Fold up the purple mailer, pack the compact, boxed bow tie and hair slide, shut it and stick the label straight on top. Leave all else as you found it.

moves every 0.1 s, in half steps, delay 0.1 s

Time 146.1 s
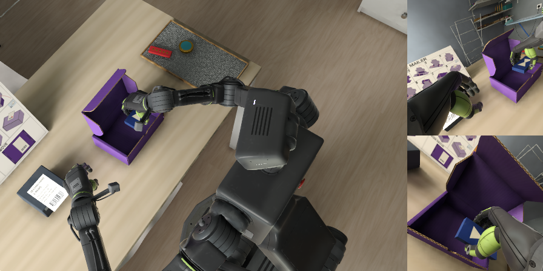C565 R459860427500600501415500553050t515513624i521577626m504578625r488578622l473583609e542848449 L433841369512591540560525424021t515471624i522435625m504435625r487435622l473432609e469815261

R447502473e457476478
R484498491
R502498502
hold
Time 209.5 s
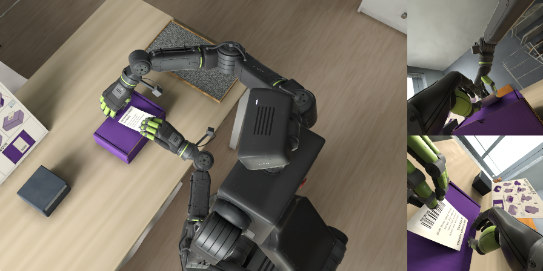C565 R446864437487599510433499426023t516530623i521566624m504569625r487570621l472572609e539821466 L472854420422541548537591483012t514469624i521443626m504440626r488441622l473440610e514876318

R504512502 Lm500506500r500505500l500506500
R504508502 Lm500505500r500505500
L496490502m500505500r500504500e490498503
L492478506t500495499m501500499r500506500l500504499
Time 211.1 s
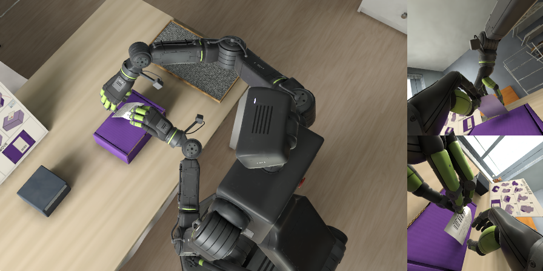C565 R447858440489599510433500426030t515525624i521569625m504569625r487570621l472572609e540817468 L463843427422541548538591483000t515462623i521452625m504449624r487453622l473451609e508874327

hold
R502494500 L498496500
R504490502 L496496502
R508486508
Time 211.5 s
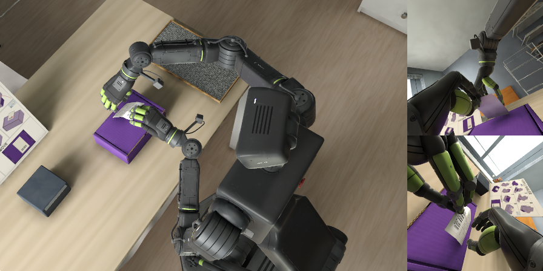C565 R447857440488599510433500426030t515525624i521569625m504569625r487570621l472572609e540817468 L463843427422541548538591483000t515462623i521452624m504449625r487453622l473451609e508874327

R511484515 L500496500
R509486513
hold
hold
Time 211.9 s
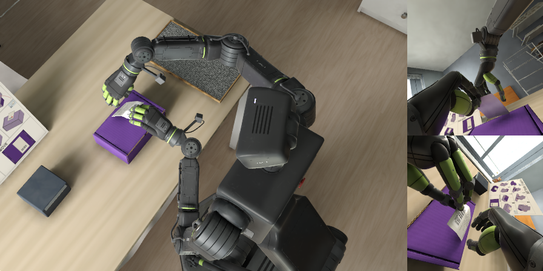C565 R449855443488599510433500426030t515525624i521569625m504569625r487570621l472572609e542816469 L463843427422541548538591483000t515462623i521452624m504449625r487453622l473451609e508873327

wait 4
R500498496
hold
hold
hold
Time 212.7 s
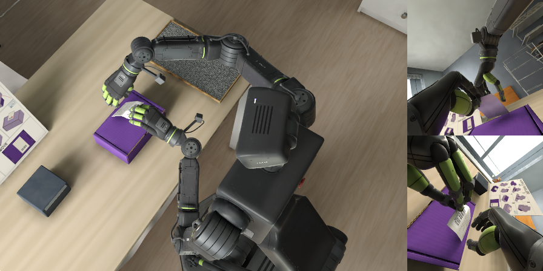C565 R448855442489599510433500426030t515525624i521569625m504569625r487570621l472572609e541816469 L463843427422541548538591483000t515462623i521452624m504449625r487453622l473451609e508873327

L492512500508496496500
L486526499515494491500
L494530496512496493500
L507526490
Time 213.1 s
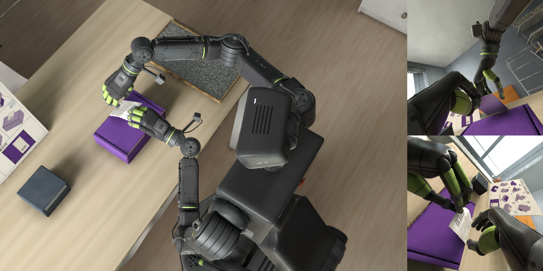C565 R448855442489599510433500426030t515525624i521569625m504569625r487570621l472572609e541816469 L461846427423541548542590490000t515462623i521452624m504449625r487453622l473451609e509874328

L517528487
L519530485
L519532487
L517530489
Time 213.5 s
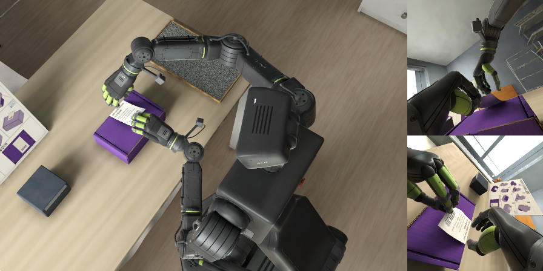C565 R448855442489599510433500426030t515525624i521569625m504569625r487570621l472572609e541816469 L464853425423541549542590491000t515462623i521452624m504449625r487453622l473451609e511875325

L508518492
hold
hold
hold
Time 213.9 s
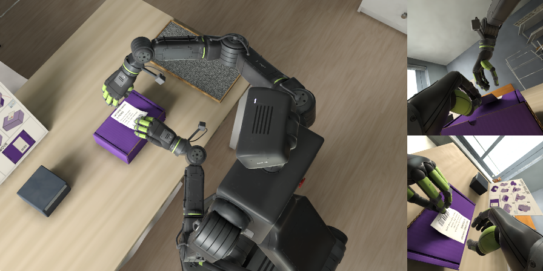C565 R448855442489599510433500426030t515525624i521569625m504569625r487570621l472572609e541816469 L465857424423541549542590491000t516462623i521452624m504449625r487453622l473452609e512875322

R503516478 L504498496
R504534462 L506498494
R502542466 L506498494
R501536482 L506498494
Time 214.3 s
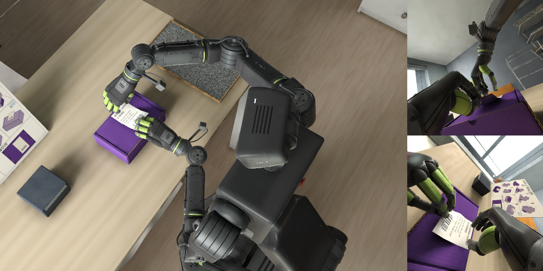C565 R449860438489599510433500426030t515525624i521569625m504569625r487570621l472572609e541818468 L466857424423541549542590491000t516462623i521452624m504449625r487453622l473452609e513875322

R502530492
R500524498
R502532500
R502538500i500502501
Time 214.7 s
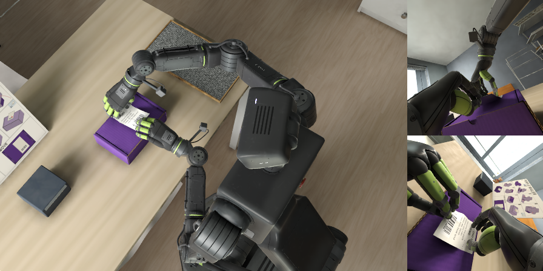C565 R449863436487599510433499426030t515524624i521567625m504569625r487570621l472572609e541821467 L467857423423541548542590491000t515462623i521452624m504449625r487453622l473452609e513875322

R502540500i500503501
hold
hold
Rt501502501i500505502 L496492502t500495499i500504499m500502499
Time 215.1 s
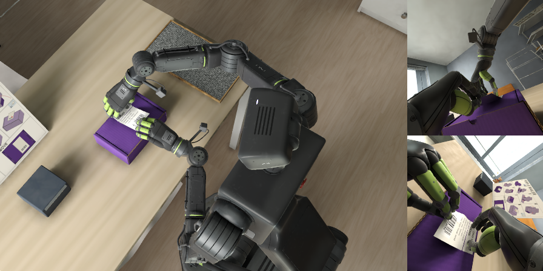C565 R449863436487599511433499426030t514523624i521567625m504569625r487570621l472572609e541821467 L467857423423541549542590491000t515462623i521452625m504449625r487453622l473452609e513875322

R502540502500500498500 L492488506t500501500i500501500m500501500
Rt502503501i500506502 L488482507t500502500i500498500m500498500r500498500l500498500
L485478509t500504500i500495500m500495500r500495500l499496500
Ri501508501 L483478511t500507500i500487500m500489500r500488500l499487500
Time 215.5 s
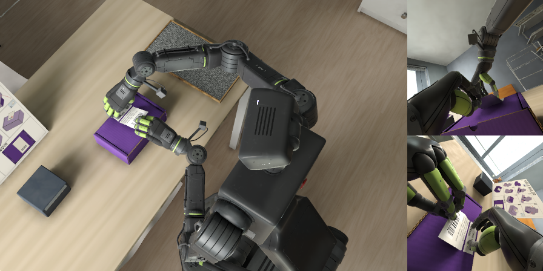C565 R449863436487599511433499426030t514523625i520566625m504569625r487570621l472572609e541821467 L465854424423540549541591491000t515464623i521451625m504448625r488452622l473451609e512875323

Rt503503500 L483478511t500509501i500488501l499487501
Ri501508501 L488482507t501509501r500492499l500491500
Ri501508501 L494486502t501507501m500497501r500494500l501494500
Rt503503500 L500490498t502505501e496500500
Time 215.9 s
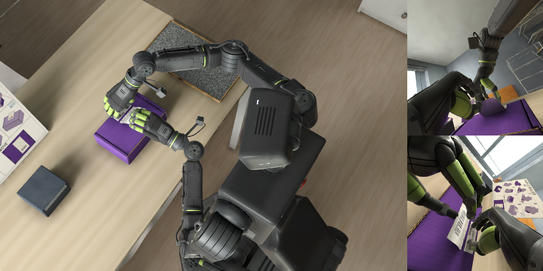C565 R449863436487599511433500426029t514524624i521568625m504569625r487570621l472572609e541821467 L463849426423541549542590491019t514473624i521439625m504438625r488441621l472438609e511874326

Rt504503500i501508502 L502490496i500499500l500497500
Ri501509502 L504490494
L506488494t503496499
L510486493t502493499
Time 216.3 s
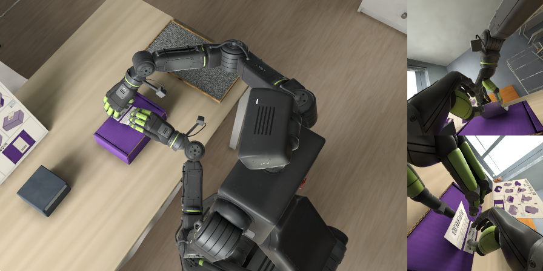C565 R449863436487599511433499426029t514524624i521568625m504569625r487570621l472572609e541821467 L464848425423541548542590491029t514481625i521438626m504437626r487437622l472435609e511874326

L510484493t502491499
Ri500509502 L508488492t500492499
Ri500509502 L502492494t499494500
hold
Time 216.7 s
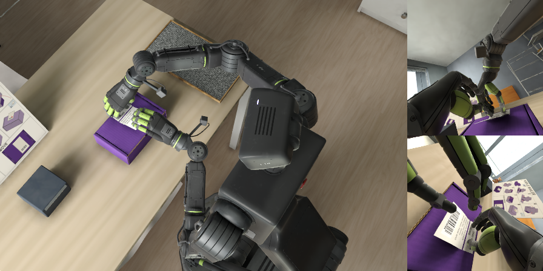C565 R449863436487599511433499426029t514524624i521568625m504569625r487570621l472572609e541821467 L467845424423540549541591491020t516472624i521438626m504437626r487437622l472435609e512875325

Rt504502500i501510502
hold
hold
hold
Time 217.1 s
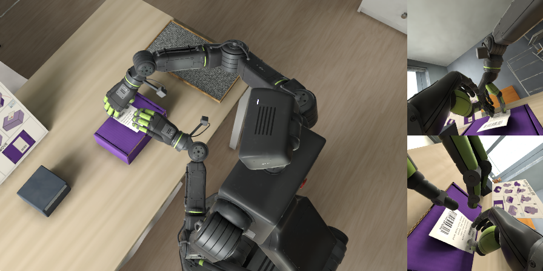C565 R449863436486599510433499426029t514524624i521568625m504569625r487570621l472572609e541821467 L467844423423541549542590491017t515469625i521438626m504437626r487437622l472435609e512875325

Rt505502500
Ri501511501 L492502502
L490504501
hold
